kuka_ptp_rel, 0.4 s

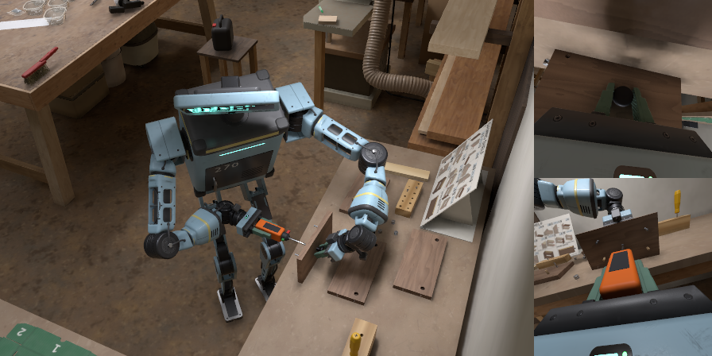R joints 77 23 -123 125 -61 -82 -79, 321 39 844, 78 63 1, 63 -78 -2, 42. L joints 105 36 -97 75 128 -86 -109, 477 167 842, -54 -45 -71, 64 -77 0, 30. Torso joints 405. Base. Camera 1560 -361 2312, -70 22 -68, 35 94 -5

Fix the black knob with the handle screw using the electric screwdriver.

R: PTP_REL {A1 0.16, A2 -0.42, A3 0.58, A4 -0.66, A5 0.63, A6 0.47, A7 0.18}
R: GRIP(31.8)
L: PTP_REL {A1 -0.09, A2 0.17, A3 0.07, A4 0.99, A5 -0.14, A6 0.52, A7 0.64}
L: GRIP(0.4)
